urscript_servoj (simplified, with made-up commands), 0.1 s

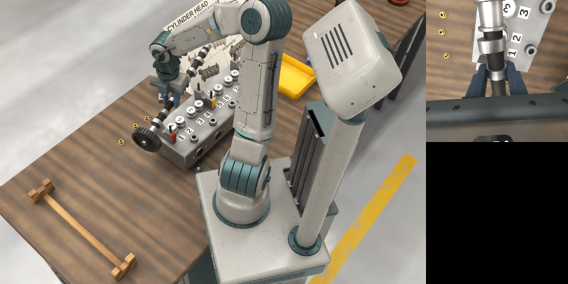R joints 124 25 66 124 149 -49 -93, 199 -362 252, 0 0 -100, -81 59 0, 29. Torso joints 593. Base. Camera 278 610 1312, -13 -59 -80, -98 22 0
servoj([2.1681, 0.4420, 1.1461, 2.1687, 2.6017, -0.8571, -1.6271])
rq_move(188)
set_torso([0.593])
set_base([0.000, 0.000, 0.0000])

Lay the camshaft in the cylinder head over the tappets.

servoj([2.2254, 0.4478, 1.0969, 2.1247, 2.6065, -0.8686, -1.6093])
rq_move(255)
set_torso([0.594])
